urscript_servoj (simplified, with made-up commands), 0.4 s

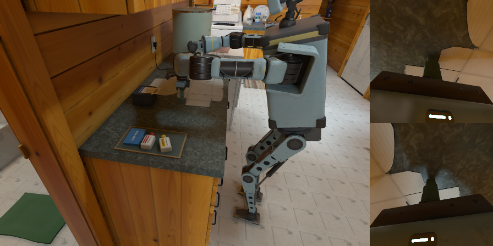R joints 102 25 -94 52 90 -82 15, 633 -254 12, -1 0 -100, 21 -98 0, 0. L joints 109 25 -105 82 93 -76 69, 538 134 12, -1 1 -100, 21 -98 -1, 0. Torso joints 473. Base. Camera 96 1127 564, 32 -76 -56, -92 -40 1
right: servoj([1.7780, 0.4353, -1.6416, 0.9070, 1.5680, -1.4343, 0.2687])
right: rq_move(255)
left: servoj([1.8953, 0.4343, -1.8353, 1.4369, 1.6261, -1.3295, 1.2064])
left: rq_move(255)
set_torso([0.473])
set_base([0.000, 0.000, 0.0000])

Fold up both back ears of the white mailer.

right: servoj([1.7757, 0.4290, -1.6392, 0.9193, 1.5619, -1.4279, 0.2749])
left: servoj([1.8914, 0.4098, -1.8317, 1.4155, 1.6212, -1.3295, 1.2250])
set_base([0.000, 0.000, -0.0001])
